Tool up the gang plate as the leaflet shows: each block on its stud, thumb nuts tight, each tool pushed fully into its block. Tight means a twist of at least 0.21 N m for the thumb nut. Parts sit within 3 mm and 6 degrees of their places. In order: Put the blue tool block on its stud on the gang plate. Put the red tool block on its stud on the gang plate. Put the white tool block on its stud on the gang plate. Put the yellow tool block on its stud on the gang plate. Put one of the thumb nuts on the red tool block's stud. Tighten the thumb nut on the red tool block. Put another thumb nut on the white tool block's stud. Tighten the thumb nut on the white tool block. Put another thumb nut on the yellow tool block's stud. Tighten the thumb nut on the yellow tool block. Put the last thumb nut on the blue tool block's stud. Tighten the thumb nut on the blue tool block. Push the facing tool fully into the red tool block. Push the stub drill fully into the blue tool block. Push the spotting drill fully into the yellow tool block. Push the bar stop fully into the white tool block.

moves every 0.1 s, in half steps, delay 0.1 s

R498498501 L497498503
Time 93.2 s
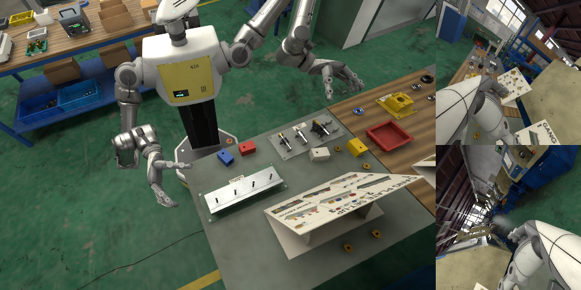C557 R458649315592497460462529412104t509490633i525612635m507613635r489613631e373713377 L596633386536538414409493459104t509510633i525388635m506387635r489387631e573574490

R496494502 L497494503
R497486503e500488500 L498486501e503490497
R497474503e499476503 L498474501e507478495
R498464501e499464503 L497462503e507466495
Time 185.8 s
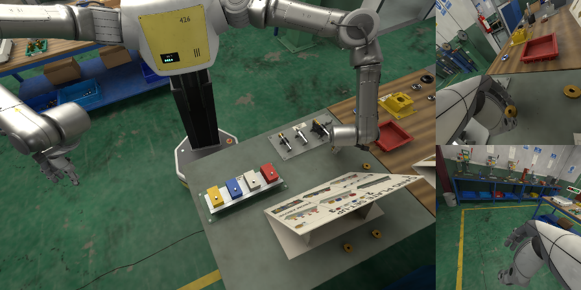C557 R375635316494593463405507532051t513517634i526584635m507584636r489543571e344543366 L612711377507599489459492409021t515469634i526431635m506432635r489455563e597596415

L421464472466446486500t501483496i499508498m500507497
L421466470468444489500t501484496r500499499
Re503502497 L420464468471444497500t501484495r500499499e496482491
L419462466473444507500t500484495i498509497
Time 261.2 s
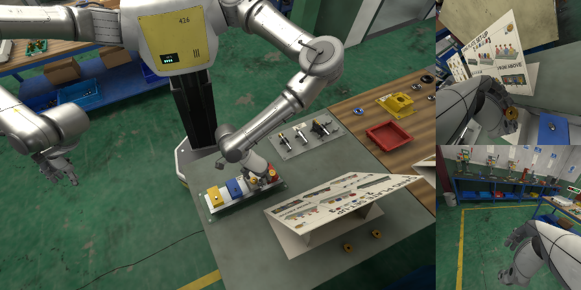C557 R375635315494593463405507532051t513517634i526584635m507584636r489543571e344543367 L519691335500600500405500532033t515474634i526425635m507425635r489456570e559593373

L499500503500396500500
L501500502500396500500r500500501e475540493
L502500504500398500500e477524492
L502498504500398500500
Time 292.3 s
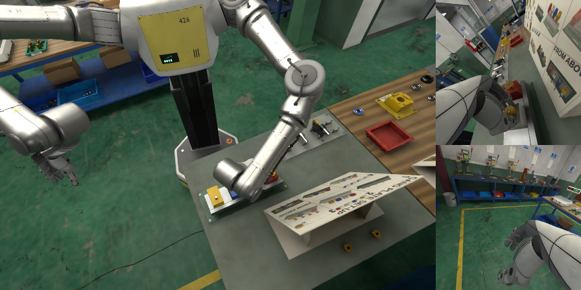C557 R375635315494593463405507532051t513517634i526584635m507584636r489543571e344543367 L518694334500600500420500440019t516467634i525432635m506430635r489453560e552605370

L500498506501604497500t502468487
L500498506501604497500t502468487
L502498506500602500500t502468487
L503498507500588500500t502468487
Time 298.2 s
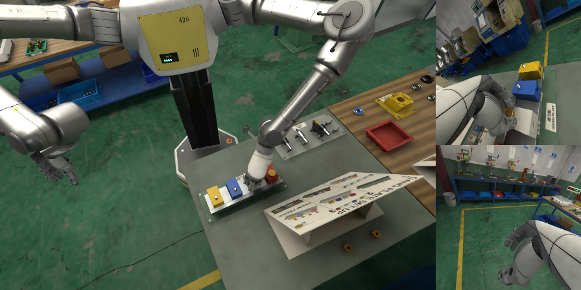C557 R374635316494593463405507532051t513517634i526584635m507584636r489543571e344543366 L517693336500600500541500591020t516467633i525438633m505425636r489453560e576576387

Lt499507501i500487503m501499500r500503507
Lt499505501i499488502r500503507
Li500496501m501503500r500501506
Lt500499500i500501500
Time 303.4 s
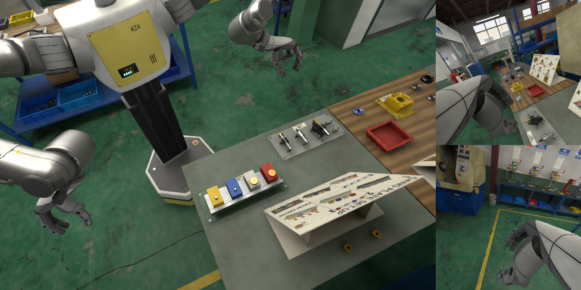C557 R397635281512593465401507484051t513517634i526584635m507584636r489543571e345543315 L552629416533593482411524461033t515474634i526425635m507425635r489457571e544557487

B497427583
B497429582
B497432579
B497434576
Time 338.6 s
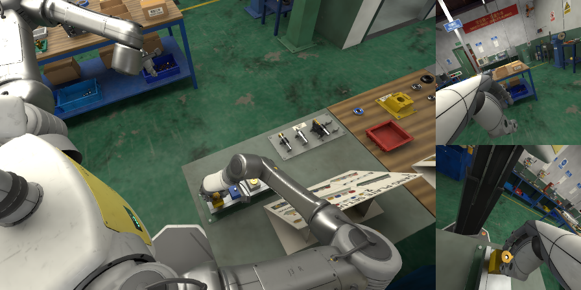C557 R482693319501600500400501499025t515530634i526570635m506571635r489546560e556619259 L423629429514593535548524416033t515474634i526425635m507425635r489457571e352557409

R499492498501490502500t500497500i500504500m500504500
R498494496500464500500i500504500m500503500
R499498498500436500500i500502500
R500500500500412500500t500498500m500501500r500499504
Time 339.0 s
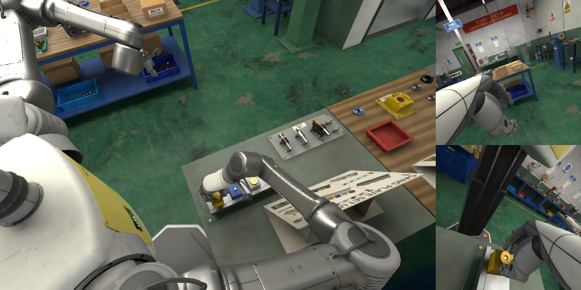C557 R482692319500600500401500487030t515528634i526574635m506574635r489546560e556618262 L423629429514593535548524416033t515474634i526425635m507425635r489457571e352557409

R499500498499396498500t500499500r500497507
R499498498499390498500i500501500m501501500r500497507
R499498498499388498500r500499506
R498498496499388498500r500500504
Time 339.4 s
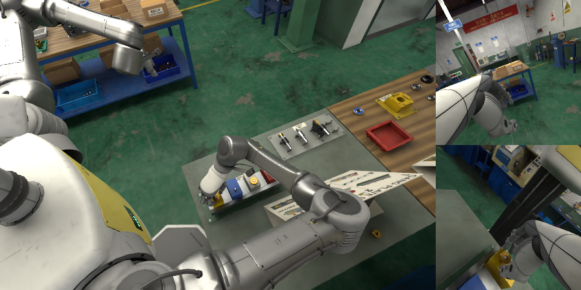C557 R482692319499600501433500426032t515526634i526574635m506575635r489543567e549617281 L424630430514593535548524416033t515474634i526425635m507425635r489457571e352557409

R498498496500388496500
R501498497500388496500
R501498497498390496500r500500501
R501498497498390496500
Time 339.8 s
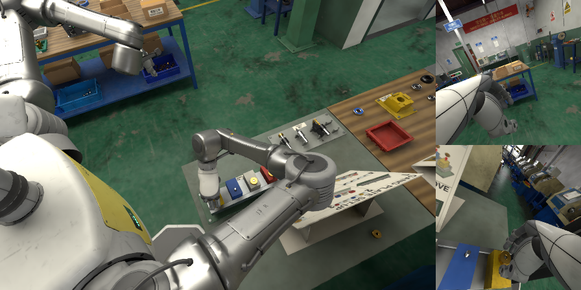C557 R482692319499600501508501400033t515526634i526575635m507575635r489543571e539612300 L423629430514593535548524416033t515474634i526425635m507425635r489457571e352557409

R499498498499388498500
R498498496499388498500
R500498496501388497500
R501498497501390497500
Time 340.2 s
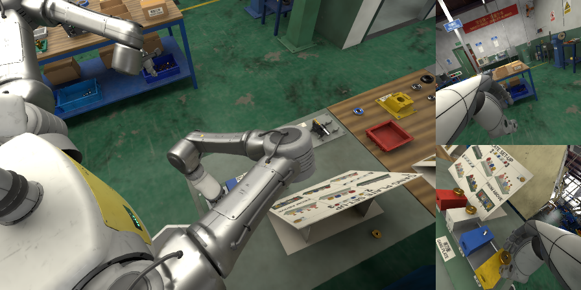C557 R481692319499600500578501438033t515526634i526575635m507575635r489543571e530603312 L423629430514593535548524416033t515474634i526425635m507425635r489457571e352557409

R501498497501390497500e461442536
R499498498501388497500
R498498496499390498500
R500498496499392498500e502456499
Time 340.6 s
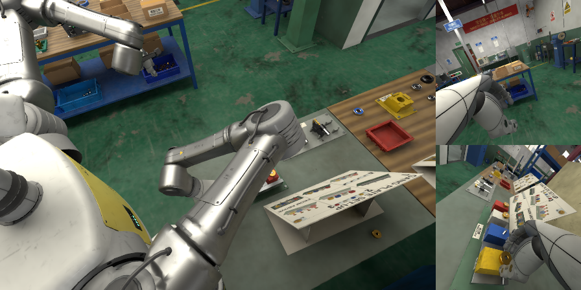C557 R482692319500600501599500515033t515526634i526575635m507575635r489543571e522592320 L423629430514593535548524416033t515474634i526425635m507425635r489457571e352557409

R500496496500390500500
R500496496500390500500
R500496496500402500500
R498498496501432502500
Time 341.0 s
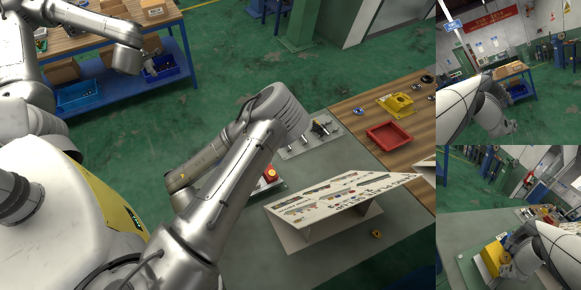C557 R482692319501600500557500582033t515526634i526575635m507575635r489543571e521580320 L424629430514593535548524416033t515474634i526425635m507425635r489457571e352558409

R497498497501454502500e563490453
R497498497501464502500t500501500i500501500e644552376
R505502496503476501500t501504500i500498500m500497500e648570360
R511506495503490501500t501505500i500496500m500495500e577548414
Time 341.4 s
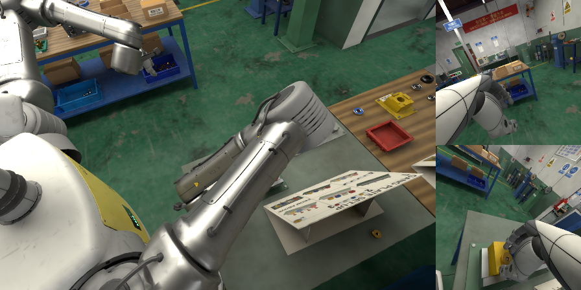C557 R480691319501600499518501598033t515526634i526575635m507575635r489543571e534579308 L423630430514593535548524416033t515474634i526425635m507425635r489457571e352557409

R504506498t501505500e523520471
R496502500t501504500i500496500m500495500
Rt500499500i500496500m500495500
Rm499500500
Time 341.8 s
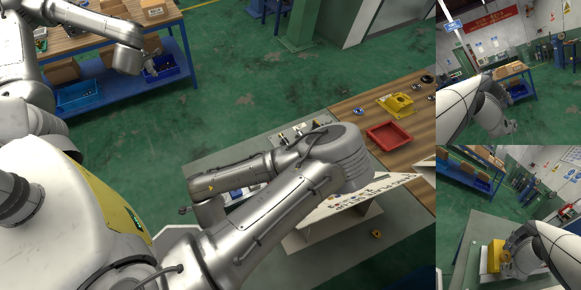C557 R482693319501600500514500599024t515530635i526571635m507570635r489543571e544586298 L423629429514593535548524416033t515474634i526425635m507425635r489457571e352557409

Ri500496501m500501500
Rt500503499i500501500m500499499
Rt501509498i499498499m500495499r500500499
Rt501511497i499496498m500494498r500500497
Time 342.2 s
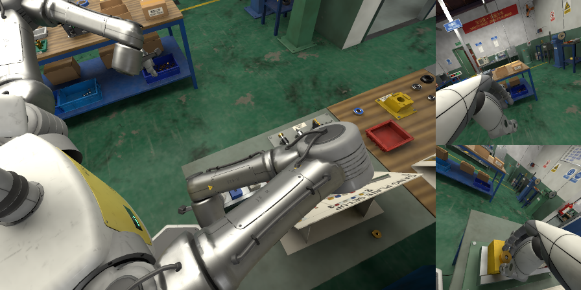C557 R482693319500600500514500599024t515529634i526569636m507570635r489543571e544586297 L424629430514593535548524416033t515474634i526425635m507425635r489457571e352557409

R499498498500506500500t501513497i499493498m500493498
R499498498500530500500t501512497r500500497
R499498498500558500500t501512498r500500497
R499500498500584500500t501514496m500493497r500500497
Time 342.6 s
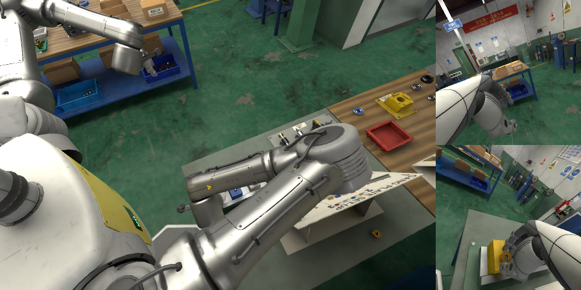C557 R482693319500600500523500597022t515531634i526569635m507568635r489543568e544589298 L423629430514593535548524416033t515474634i526425635m507425635r489457571e352557409

R499500498500602500500t501515496i498493498r500500497e471594525
R498500496500610500500t501517495m499492497r500501497e448560552
R498500496499612498500t501517495i498492498r500501497e430516572
R497500499499610498500t501517495r500501497e434484570
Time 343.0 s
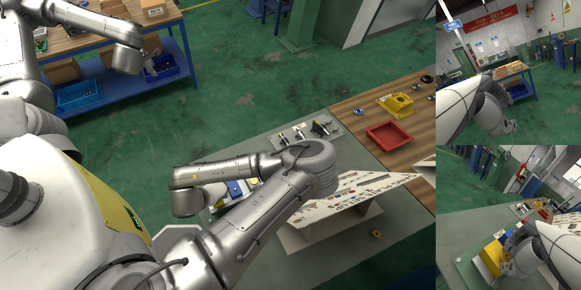C557 R482693319499600500580501560021t515531634i526569635m507568635r489544564e538605304 L423629429514593535548524416033t515474634i526425635m507425635r489457571e352557409

R499500498499610498500t501516495m500492497r500501498e443472556
R501498497499612498500t501516496r500501498e461468537
R501498497500612500500t501516496i499491497r500502499e486480514
R499500498500612500500t501516495
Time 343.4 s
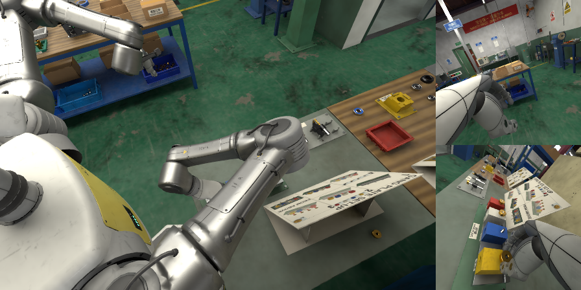C557 R482693319500600500599500484021t515531634i525569635m506568635r489545561e526601315 L423629430514593535548524416033t515474634i526425635m507425635r489457571e352557409

R499498498500612500500t500516495
R501500497501612502500t500515496
R501500497501610502500t500515496
R501500497501610502500t500516496
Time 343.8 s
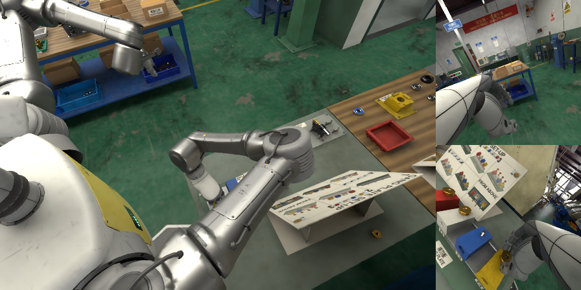C557 R481693319501600500555500417021t515532634i526569635m506568635r489547560e532606309 L424629430514593535548524416033t515474634i526425635m507425635r489457571e352557409

R501500497501610502500t500516496
R501500497501612502500t500516496
R501500497501612502500t500516495e552538405
R501500497501610502500t500516495
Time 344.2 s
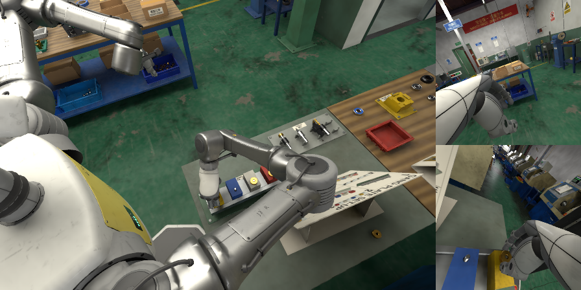C557 R481693319501600500478500403021t515531634i526569635m506568635r489547560e542614295 L423629430514593535548524416033t515474634i526425635m507425635r489457571e352557409

R501500497503610501500t500516495
R501500497503612501500t500516496
R500498496503608501500t500516496
R500498496501590502500t500516496
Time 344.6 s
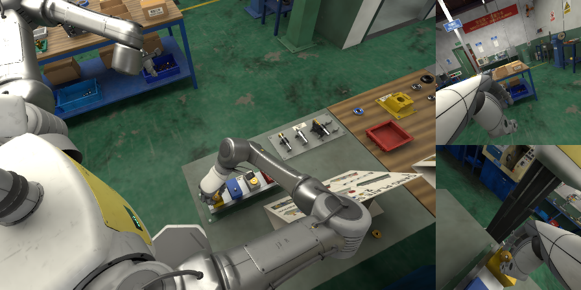C557 R482693319501600500414501449021t515531634i526569635m506568635r489547560e552620273 L423629429514593535548524416033t515474634i526425635m507425635r489457571e352557409

R501498497501568502500t500511497i499494499m500495498
R499498498503538501500t500503499i500498499m500498499
R498500496503514501500t500499500i500501500m500501500
hold
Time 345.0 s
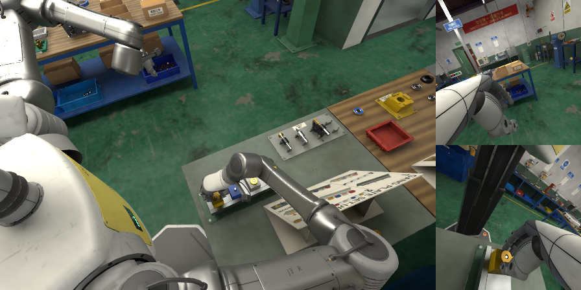C557 R482693319501600500400501499022t515530634i526569635m506568635r489547560e556620259 L423629429514593535548524416033t515474634i526425635m507425635r489457571e352557409

R501498497i500501500m500501500
R499494498t500499500i500501500m500501500
R498492496500492500500t500497500i500504500m500503500
R498494496500468500500t499496500i500504500m500504500
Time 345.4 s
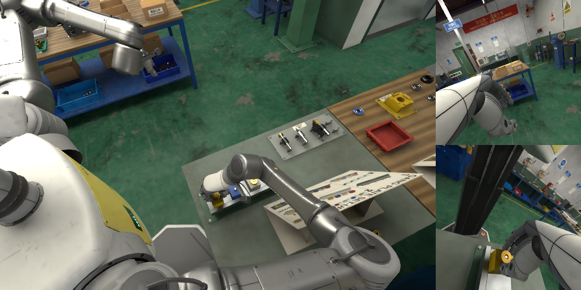C557 R482693319500600500400500499025t515529634i526571635m506570635r489547560e556620258 L423629430514593535548524416033t515474634i526425635m507425635r489457571e352557409

R499498498500442500500i500503500m500504500r500499502
R500500500500416500500t500499500m500503500r500498505
R500498500500398500500r500497507
R499498498499392498500r500498507
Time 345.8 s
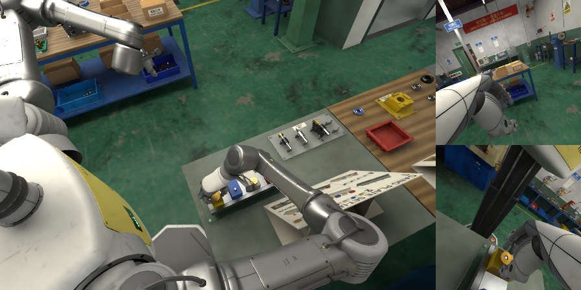C557 R482692319500600500408500461033t514526634i526575635m506574635r489545563e553620269 L424629429514593535548524416033t515474634i526425635m507425635r489457571e352557409

R497498499499390498500i499500500r500499505
R497498499501388497500r500500503
R498498496500388496500r500500502
R500498496498388496500
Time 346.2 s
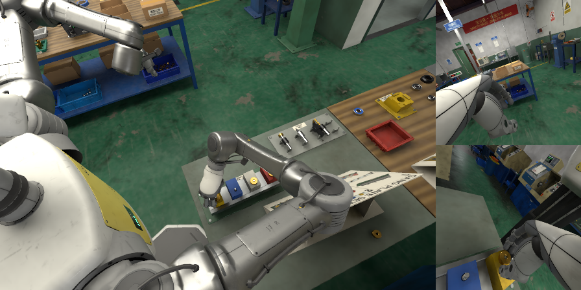C557 R481692319499600501464501407033t514526634i525575635m506575635r489543570e545616290 L423630430514593535548524416033t515474634i526425635m507425635r489457571e352557409

R501498497498388496500
R499498498499388498500
R499498498501390497500
R501498497501390497500
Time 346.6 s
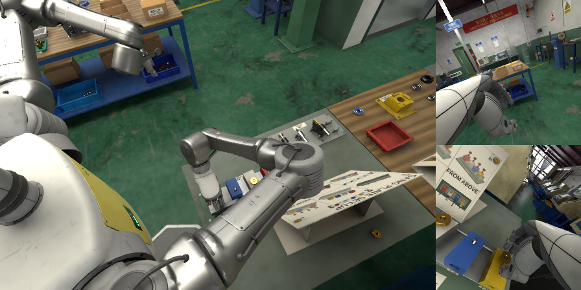C557 R481692319499600500544501410033t514526634i525575635m506575635r489543571e535610306 L423629430514593535548524416033t515474634i526425635m507425635r489457571e352557409

R501498497501388497500
R499498498499388498500
R499496498499388498500
R499496498501390497500e465438531
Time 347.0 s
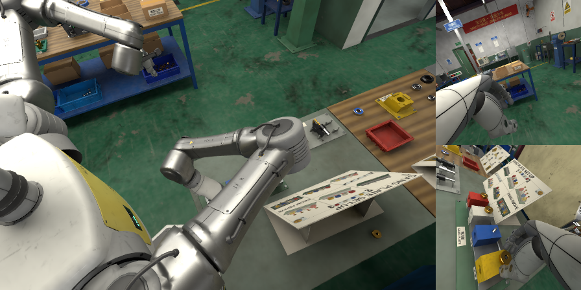C557 R482692319499600500595501470033t514526634i525575635m506575635r489543571e526600315 L423629430514593535548524416033t515474634i526425635m507425635r489457571e352557409

R500498496501390497500
R500498496499390498500e492452507
R500496496500392500500e513450490
R501498497501392502500
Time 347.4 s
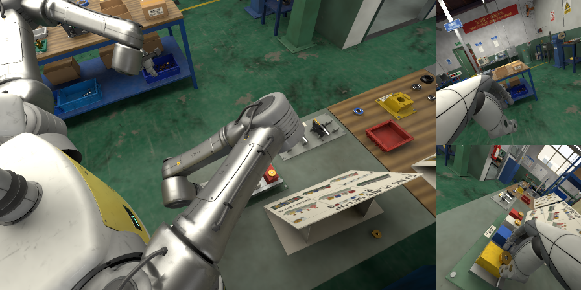C557 R482692319500600500587500550033t514526634i525575635m506575635r489543571e521588320 L423629430514593535548524416033t515474634i526425635m507425635r489457571e352557409

R500498496500398500500
R498496496502424499500
R497498497501452502500e534478471
R497498497501464502500e620536397
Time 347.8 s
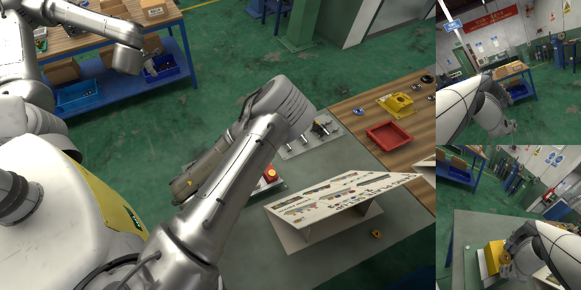C557 R482692319501600500534500594033t514526634i525575635m506575635r489543571e522576319 L424629430514593535548524416033t515474634i526425635m507425635r489457571e352557409

R501500497501472502500t501504500i500498500m500497500e656568352
R511504495503486501500t501506500i500496500m500495500e596556396
R507506497t501506500m500495500e535526458
Rt501505500i500496500m500495500e510508487 Le501504502
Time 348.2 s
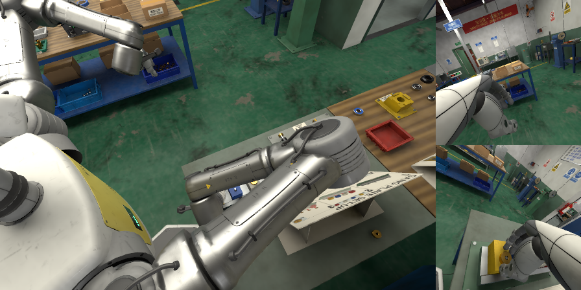C557 R482692319501600500514500599028t515529634i525573635m506572635r489543571e543585298 L424629429514593535548524416033t515474634i526425635m507425635r489457571e352557409

Rt500500499i500501500m500495500
Rt500500499m500498500
Rt501509498i500498500m500498499
Rt502517496i500494498m500496497r500500497
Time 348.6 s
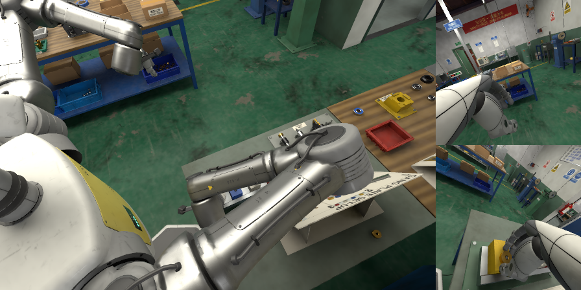C557 R482693319501600500514500599026t515528634i525572635m506568636r489543571e544586297 L423630430514593535548524416033t515474634i526425635m507425635r489457571e352558409

Rt502522494i499491498m500493497
R499498498500510500500t502520494r500500497
R498498501500534500500t502518495m500492497r500500497
R498498501500564500500t502518495r500500497
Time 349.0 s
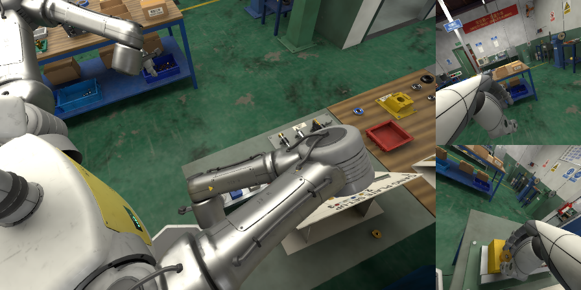C557 R482693319500600500520500598021t515531634i525569635m507569635r489543568e544590297 L423629429514593535548524416033t515474634i526425635m507425635r489457571e352558409

R500498500500590500500t502518495r500500497
R499500498500604500500t502519495r500501497e458578541
R499500498500610500500t502519495r500501497e433538568
R497498499499612498500t502518495r500501497e426502578
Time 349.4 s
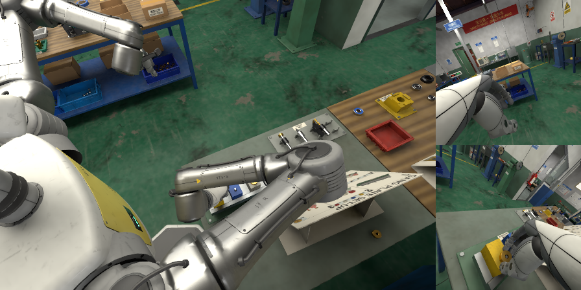C557 R482693319499600500569501573021t515531634i525569635m507568635r489544564e540603301 L424629429514593535548524416033t515474634i526425635m507425635r489457571e352557409

R500498500499612498500t502518495e430480567
R502500499499612498500t502518495r500501498e447472550
R501500497499612498500t502518495e467474531
R502498499500612500500t502518495r500502499e498500501
